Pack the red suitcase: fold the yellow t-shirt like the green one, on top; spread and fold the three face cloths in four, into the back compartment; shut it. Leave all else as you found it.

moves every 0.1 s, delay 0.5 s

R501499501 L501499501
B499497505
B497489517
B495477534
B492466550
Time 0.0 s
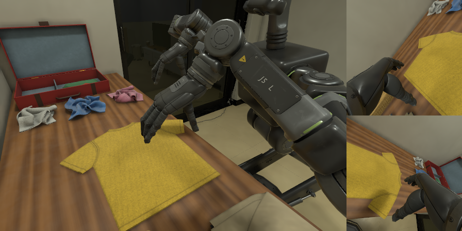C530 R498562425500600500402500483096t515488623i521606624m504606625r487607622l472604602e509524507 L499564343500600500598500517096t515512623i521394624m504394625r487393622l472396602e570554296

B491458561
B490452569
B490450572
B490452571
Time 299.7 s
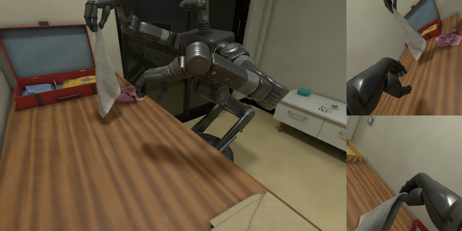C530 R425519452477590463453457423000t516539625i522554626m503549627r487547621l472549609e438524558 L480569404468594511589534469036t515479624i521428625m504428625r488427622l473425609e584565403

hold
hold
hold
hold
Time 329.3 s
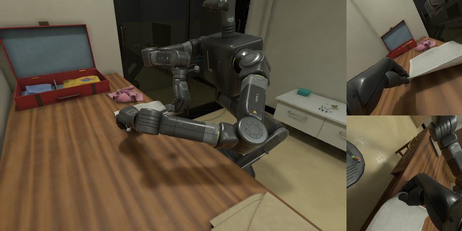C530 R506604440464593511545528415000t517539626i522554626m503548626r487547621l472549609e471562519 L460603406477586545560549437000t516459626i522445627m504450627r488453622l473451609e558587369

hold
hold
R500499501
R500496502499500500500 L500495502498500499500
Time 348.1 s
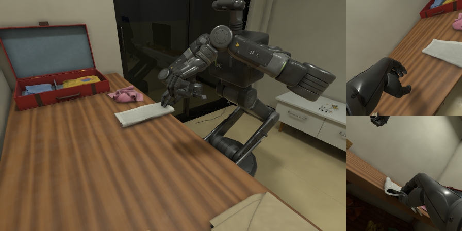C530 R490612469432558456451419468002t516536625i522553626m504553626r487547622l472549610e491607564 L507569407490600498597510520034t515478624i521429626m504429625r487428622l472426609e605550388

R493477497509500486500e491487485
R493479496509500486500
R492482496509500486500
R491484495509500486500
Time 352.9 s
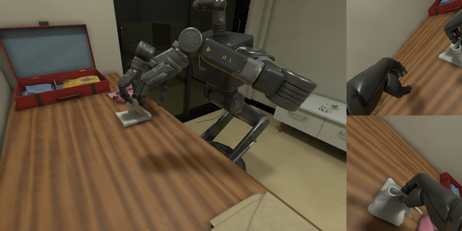C530 R452593444506600504416507446001t516536626i523552626m504552626r488547622l472549610e455582523 L482569390490599498597510521034t515478624i521429626m504429625r487428622l472426609e581550372

R490513497509500486500e501483486
R490515497509500486500e503484483
R491516497509500486500e505485481
R493513498507500488500e506488482
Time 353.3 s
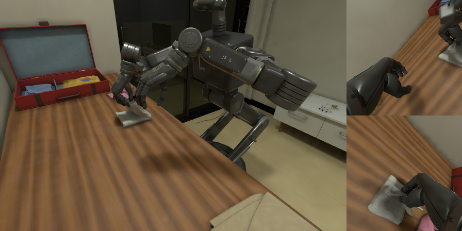C530 R449597443526595516420531449001t515536626i523552626m504552626r488547622l472549610e453575520 L482569390490600498597510521034t515478624i521429626m504429625r487428622l472426609e581550372

R496509500505500492500e506492486
R498504501
hold
R501500501500500500500
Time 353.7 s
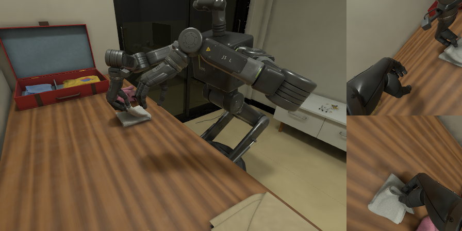C530 R446602441544585528428553455001t515535626i523552626m504552626r488547622l472549610e453568515 L482569390490600498597510521034t515478624i521429626m504429625r487428622l472426609e581550372

hold
hold
R498498501
R497498500t501515495i498493498m500499499r500503500l499504500
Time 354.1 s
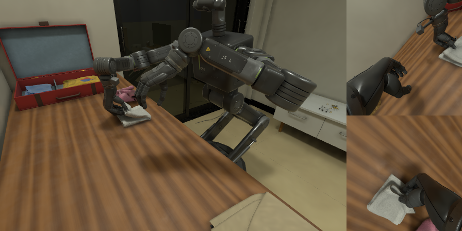C530 R444606441554577534435564459001t515535626i523552626m504552625r488547622l472549610e455565510 L482569390490600498597510521034t515478624i521429626m504429625r487428622l472426609e581550372

R496498498t500502498i499506500m500509500r499511501l498514501
R496498498t500489499i499516501m500518501r499521501l499520501
R494497498t500486499i499519500m501515500r499524501l501520500
R494496498t500485499i499519498m500514499r501516499
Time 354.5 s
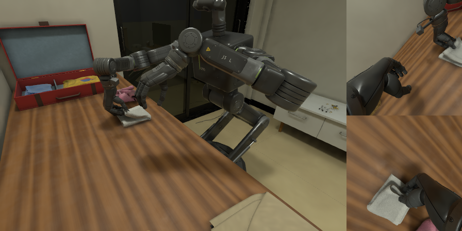C530 R444606441555576535436565459001t515535626i523552626m504552625r488547622l472549610e455565509 L482569390490600498597510521034t515478624i521429626m504429625r487428622l472426609e581550372

R493494496t500493499i500511498m500506499l502507499
R493493496t500498500i500504499l501504499
R491493495
R490493494i500499500
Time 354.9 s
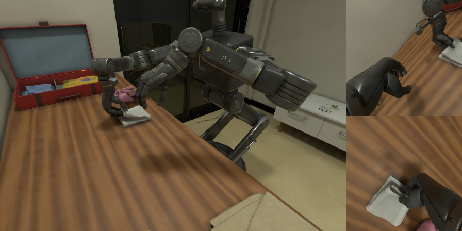C530 R442606440555576535436565459009t515534625i522556627m504560626r487557622l470560611e456564508 L482569390490600498597510521034t515478624i521429626m504429625r487428622l472426609e581550372

R488492494
R489491494
R490487494
R492484496
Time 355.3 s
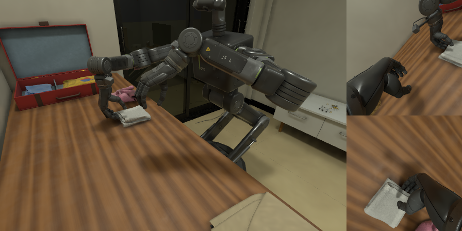C530 R439604438555576535436565459037t515521624i521573625m504572625r488573622l473574610e458561504 L482569390490600498597510521034t515478624i521429626m504429625r487428622l472426609e581550372

R495487499
hold
hold
hold
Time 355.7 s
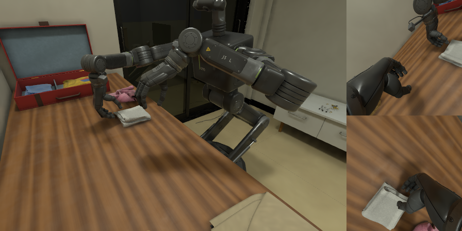C530 R435602435555576535436565459036t515521624i521573625m504572625r488573622l473575609e462556497 L482569390490600498597510521034t515478624i521429626m504429625r487428622l472426609e581550372

hold
R502493502498500502500t500498500i500502500m500503500r500502500l500502500
R503487502497500504500t500492500i500508500m500508500r500508500l500507500e472504530
R503482505496500507500i500509500m500509500r500509500e469500536
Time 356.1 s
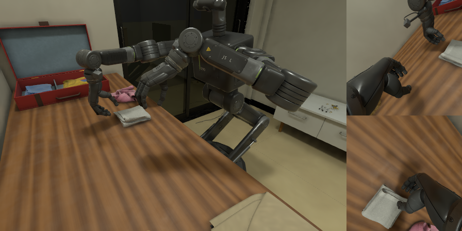C530 R432598433555576535436565459036t515521624i521573625m504572625r488573622l473575609e470548488 L483569390490599498597510521034t515478624i521429626m504429625r487428622l472426609e581550372

R506478506494500509500t500493500l500506500e474495536
R509474507492500511500t500497500l500503500
R512478509491500513500
R514486510491500514500
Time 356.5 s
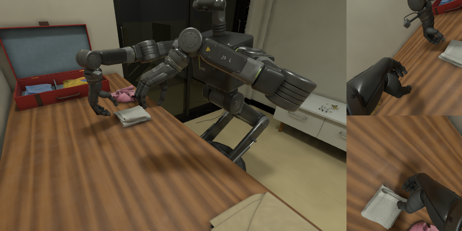C530 R432597433554577534435564459037t515521624i521573625m504573625r488573622l473575609e468549490 L482569390490600498597510521034t515478624i521429626m504429625r487428622l472426609e581550372

R518494512491500514500
R521497513491500514500
R525499516491500513500
R528498518491500513500e491503530
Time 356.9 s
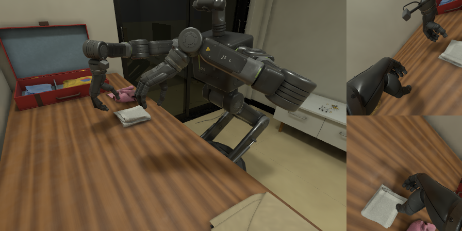C530 R434590434544585528428552454054t515513625i521581625m504581625r488582622l473583609e456548506 L482569390490599498597510521034t515478624i521429626m504429625r487428622l472426609e581550372

R531498520491500514500e492501528
R532499521491500514500
R533504522491499514500
R532510521492499512500
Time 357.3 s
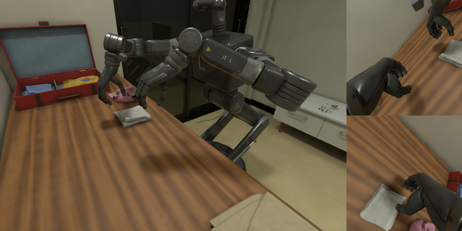C530 R439587438526595517419531449054t515512625i521582625m504582625r488582622l473584609e449550520 L482569390490600498597510521034t515478624i521429626m504429625r487428622l472426609e581550372

R532516521493500511500
R529519519494500510500
R524516515495500508500
R517511511497500505500e501505499
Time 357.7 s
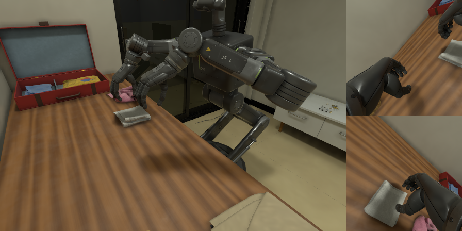C530 R448586444509599506416511447054t515512625i521582625m504582625r488582622l473584609e446551531 L482569390490600498597510521034t515478624i521429626m504429625r487428622l472426609e581550372

hold
hold
R500500501
hold
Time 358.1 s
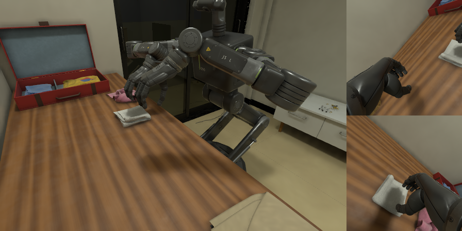C530 R460591451492600495416491447054t515512625i521582625m504582625r488582622l473584609e445555536 L482569390490600498597510521034t515478624i521429626m504429625r487428622l472426609e581550372

hold
R501502501
R503508500500501500500
R504516499500502500500
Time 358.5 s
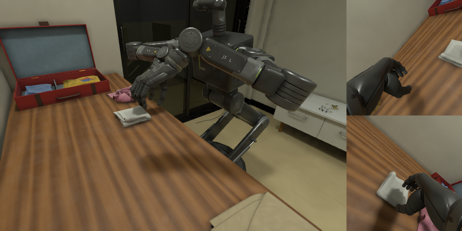C530 R465595454486599491416483448054t515512625i521582625m504582625r488582622l473584609e446557535 L482569390490600498597510521034t515478624i521429626m504429625r487428622l472426609e581550372

R504523498500503500500
R503526499500503500500
R502527500500502500500
R501523501e502512499
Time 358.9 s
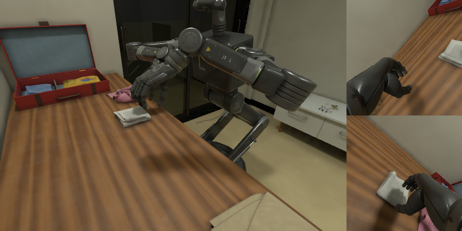C530 R466596454486599491416483448054t515512625i521582625m504582625r488582622l473584609e446557535 L482569390490600498597510521034t515478624i521429626m504429625r487428622l472426609e581550372

R501518501500501500500e501508500
R501511501
hold
hold
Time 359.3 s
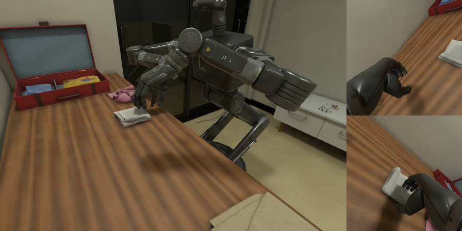C530 R467605453486599492415484451054t515512625i521582625m504582625r488582622l473584609e447562533 L482569390490600498597510521034t515478624i521429626m504429625r487428622l472426609e581550372

hold
R499500501499500501500t500504500i500497500m500497501r500497500l500497500
Rt500506500i500495500m500495500r500495500l500495500
R498500501498500502500i500495500
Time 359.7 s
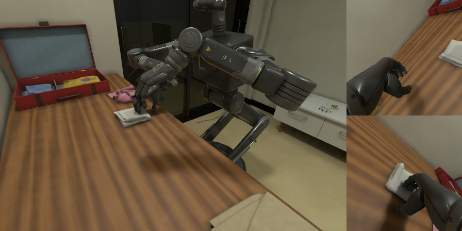C530 R467612453486599492414484452054t515512625i521582625m504582625r488582621l473584609e447566532 L482569390490599498597510521034t515478624i521429626m504429625r487428622l472426609e581550372

R498500500499500502500t500505500i500495500m500495500r500495500l500495500
R498500500499500502500t500504500i500495500m500495500r500495500l500495500
R498500500499500503500t500504500i500495500r500495500l500495500
R499500501498500503500t500504500i500495500m500495500r500495500l500495500
R499500501498500503500t500504500i500495500m500495500r500495500l500495500
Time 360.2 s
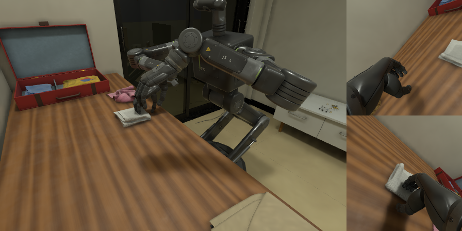C530 R467612453484598491414482452050t515515625i521580625m504580625r488580622l473581609e447567532 L482569390490600498597510521034t515478624i521429626m504429625r487428622l472426609e581550372

R498501501497500504500t500504500i500495500r500495500l500495500
R498501500497500505500t500505500i500495500m500495500r500495500l500495500
R499501501497500506500t500505500i500495500m500495500r500495500l500495500
R499501501496500507500t500505500i500494500m500495500r500495500l500495500
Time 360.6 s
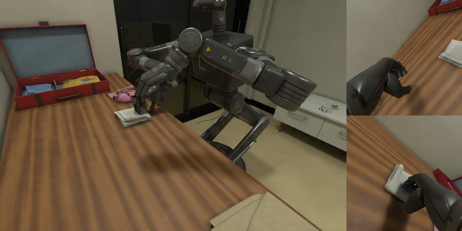C530 R466612453481598490415478452039t515520625i521574625m504575625r488575622l472575609e447567532 L482569390490600498597510521034t515478624i521429626m504429625r487428622l472426609e581550372

R499501501495500509500t500505500i500494500m500495500r500495500l500495500
R499501501494500511500t500505500i500494500m500495500r500495500l500495500e501503495
R499502501493500513500t500505500i500493500m500495500r500495500l500495500
R500502501493500513500t500505500i500493500m500494500r500495500l500495500
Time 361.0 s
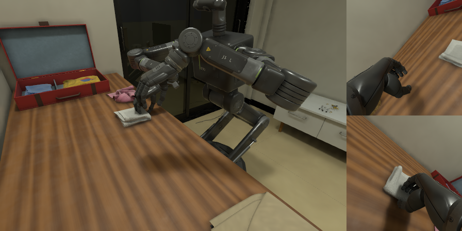C530 R465612452476596486416472453030t515524625i521570626m504570625r488569622l472569609e448567532 L482569390490600498597510521034t515478624i521429626m504429625r487428622l472426609e581550372

R500502501495500509500t500505500i500492499m500494500r500495500l500495500
Rt499505500i500491499m500494500r500494500l500495500
Rt499503500i500491499m500493499r500494500l500495500
Rt499501499i500496499m500493499r500494499l501494500
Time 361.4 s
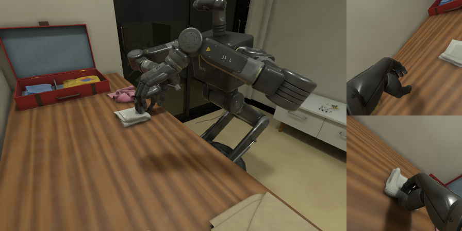C530 R464612452465592480420460455019t515530625i521564626m504565626r488563622l472563609e448569531 L482569390490600498597510521034t515478624i521429626m504429625r487428622l472426609e581550372

Rm500492499r500493499l501494500
Rm500492499r500493499
Rt500504499i500495498m501497498l500499500
Rt500511497i499491497m501496497
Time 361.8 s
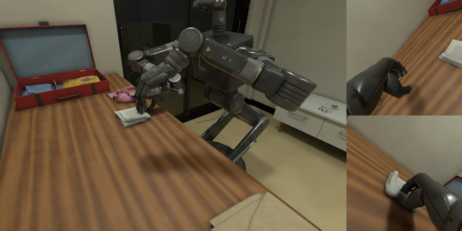C530 R464612451454585474426447458011t516533625i521559627m504560626r488558622l472557609e449570529 L482569390490599498597510521034t515478624i521429626m504429625r487428622l472426609e581550372

Rt501517495i499489496m501495496
Rt501521493i499487496m500494497
R500501502
R500496501r501496498
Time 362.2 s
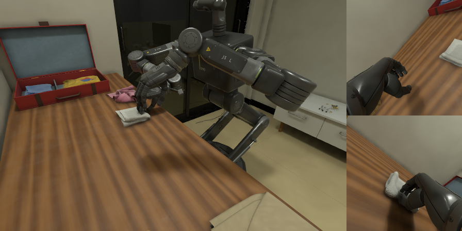C530 R463611451454585474426447458010t515532625i521558626m503556627r487552622l473550609e449570529 L482569390490600498597510521034t515478624i521429626m504429625r487428622l472426609e581550372

R498487501e497490502
R495476499500499499500m501493497r501496498e496483503
R492465497500498499500l500499500e495476506
R489460495e495475507
R485458493e496474507
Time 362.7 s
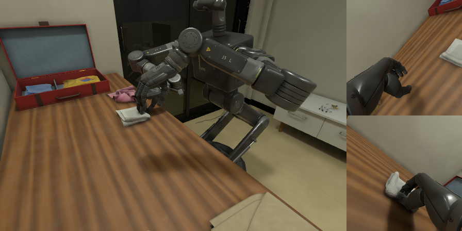C530 R464612451454585474426447458007t516534624i522556626m503556626r487551623l472550609e449570529 L482569390490600498597510521034t515478624i521429626m504429625r487428622l472426609e581550372

R482461492e496477507
R479461492e497477508
R478462493e497478510
R478462496500499501500e498479513
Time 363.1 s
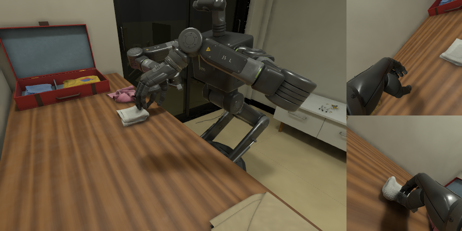C530 R462604451455585474426448457006t516534625i522555626m504555626r487548621l472550610e447565530 L482569390490600498597510521034t515478624i521429626m504429625r487428622l472426609e581550372

R476463500e498481516
R475463503499498500500e498482521
R473466506499498500500e499484522
R472467509e499486525
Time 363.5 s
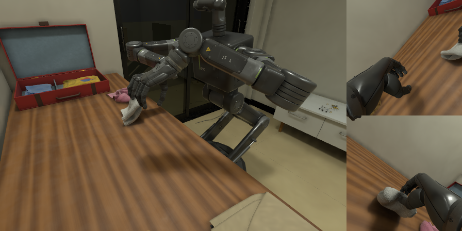C530 R455589447455586474426448457006t516534625i522555626m504555626r488548621l472549609e446555533 L482569390490600498597510521034t515478624i521429626m504429625r487428622l472426609e581550372

R470470514e500489527
R470473518e501491529
R470478522e502493531
R469482525
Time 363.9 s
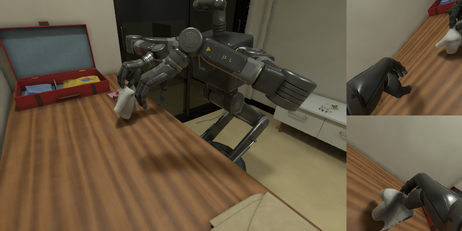C530 R446574446455585473427448455006t516534625i522555626m504555626r488548621l472549609e445547539 L482569390490600498597510521034t515478624i521429626m504429625r487428622l472426609e581550372

R472486525
R479490520
R488493513
hold
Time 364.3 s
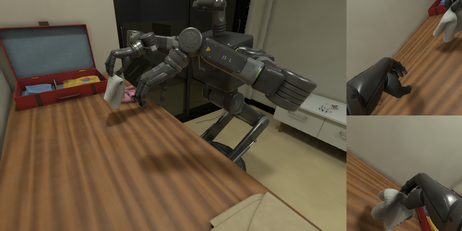C530 R434563451456585472428448455006t516534625i522555626m504555626r488548621l472549609e445542550 L482569390490599498597510521034t515478624i521429626m504429625r487428622l472426609e581550372

R500499502
hold
hold
hold
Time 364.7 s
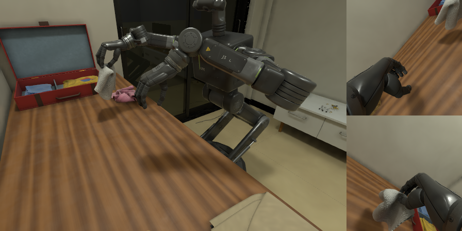C530 R424557459456585472428448455006t516534625i522555626m504555626r488548621l472549609e446541561 L482569390490600498597510521034t515478624i521429626m504429625r487428622l472426609e581550372

B501499500
B507493500
R500499501 B518484500
B529473500
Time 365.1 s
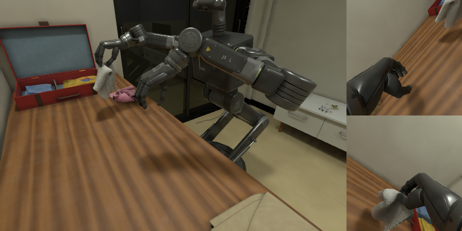C530 R422557461456585472428448455006t516534625i522555626m504555626r488548621l472549609e447542563 L482569390490600498597510521034t515478624i521429626m504429625r487428622l472426609e581550372

R494503503500500499500 B538465499
B543460499
B546457499
B544458500
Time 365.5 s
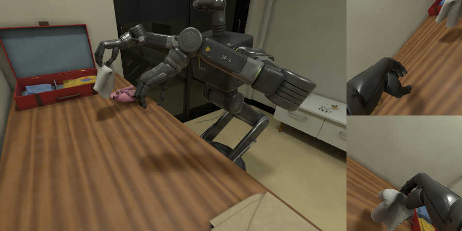C530 R421556461455585472428447455006t516534625i522555626m504555626r488548621l472549609e445542563 L482569391490599498597510521034t515478624i521429626m504429625r487428622l472426609e580550372

B540463500
B533469499
R503497500 B524478499
B513488500
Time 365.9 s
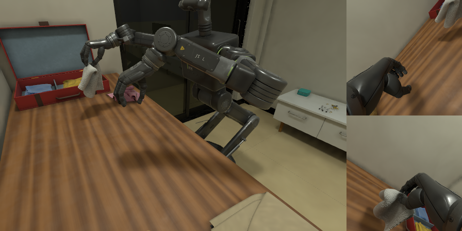C530 R405557464456585472428448455006t516534625i522555626m504555626r488548621l472549609e426542567 L465569394490599498597510520034t515478624i521429626m504429625r487428622l472426609e560550376

hold
hold
hold
hold
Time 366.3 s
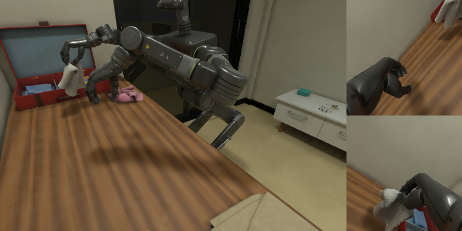C530 R378557470456585472428448455006t516534625i522555626m504555626r488548621l472549609e404542572 L438569399491600498597510520034t515478624i521429626m504429625r487428622l472426609e538550380

hold
hold
hold
hold
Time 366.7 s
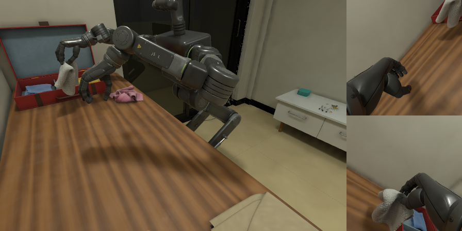C530 R375556470456585472428448455006t516534625i522555626m504555626r488548621l472549609e400541572 L435568400490599498597510520034t515478624i521429626m504429625r487428622l472426609e534550381

hold
hold
hold
hold
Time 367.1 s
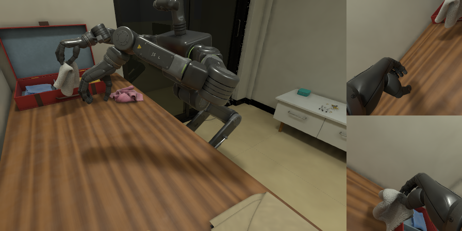C530 R374557470456585472428448455006t516534625i522555626m504555626r488548621l472549609e400542572 L434569400491600498597510520034t515478624i521429626m504429625r487428622l472426609e533550381

R500499502
R492498505
R483497509
R471496514
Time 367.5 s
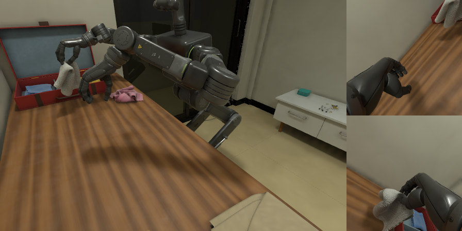C530 R375557470456585472428448455006t516534625i522555626m504555626r488548621l472549609e400542572 L435569400490600498597510520034t515478624i521429626m504429625r487428622l472426609e533550381

R464496517
R459496519
R458497519e504502515
R459498518e504500513
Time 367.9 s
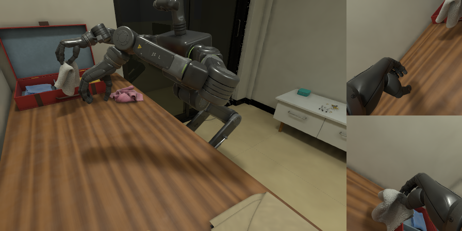C530 R374557470456585472428448455006t516534625i522555626m504555626r488548621l472549609e400542573 L435569399490600498597510520034t515478624i521429626m504429625r487428622l472426609e533550381

R459499518
R459499517
R458501517499500501500
R458502516499500502500
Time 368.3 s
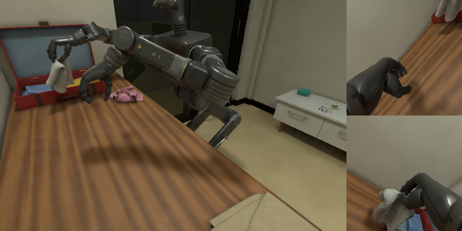C530 R360556476456585472428448455006t516534625i522555626m504555626r488548621l472549609e401544579 L435569400490600498597510520034t515478624i521429626m504429625r487428622l472426609e533550381

R459503516499500502500
R460504515
R461505514499500502500
R468505511
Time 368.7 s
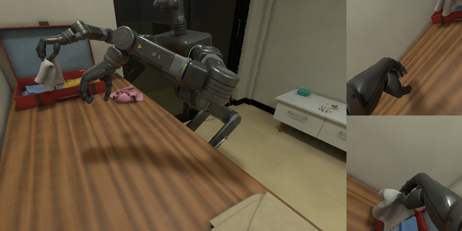C530 R343556483456585472428448455006t516534625i522555626m504555626r488548621l472549609e402544583 L435569400490600498597510520034t515478624i521429626m504429625r487428622l472426609e534549381

R477503508e498499494
R489501504
hold
hold
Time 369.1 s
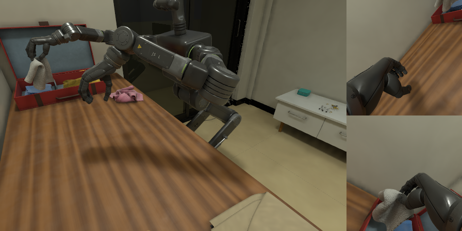C530 R326557489455585471428447455006t516534625i522555626m504555626r488548621l472549609e402546583 L435569400490600498597510520034t515478624i521429626m504429625r487428622l472426609e533549381

hold
hold
hold
hold
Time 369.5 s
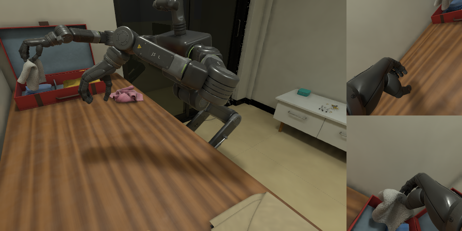C530 R316559492454584471429445455006t516534624i522555626m504555626r488548621l472549609e401546581 L435569400490600498597510520034t515478624i521429626m504429625r487428622l472426609e533550381

R502498500
hold
hold
hold
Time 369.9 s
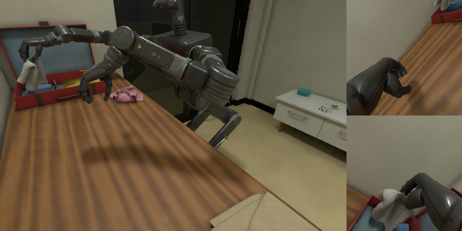C530 R316559492454584471429445455006t516534624i522555626m504555626r488548621l472549609e401546581 L435569400490600498597510520034t515478624i521429626m504429625r487428622l472426609e533550381

hold
hold
hold
hold
